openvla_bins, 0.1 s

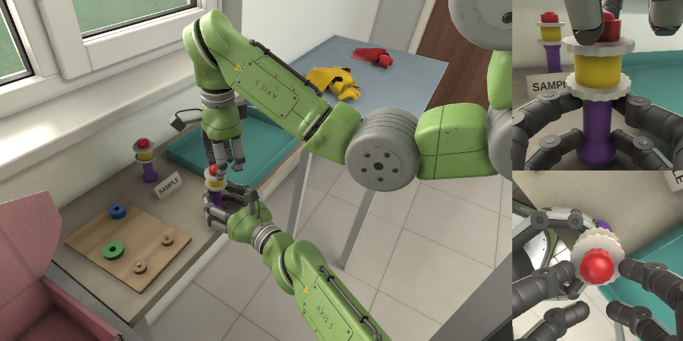R -67 -13 678, 0 74 67, -41 -61 68, 34, tips 18 -25 147, 18 24 147, -18 14 144, -18 -15 144. L -84 55 721, -64 -45 63, 77 -38 51, 17, tips 18 16 146, 18 -17 145, -18 -18 146, -18 18 146. Base. Camera 548, 6 -76 -65

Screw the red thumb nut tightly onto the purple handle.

125 127 129 131 95 100 74 128 128 128 128 128 128 128 129 129 128 127 129 128 128 128 128 128 128 4 128 128 128 128 128 128 128 128 128 128 128 128 128 128 128
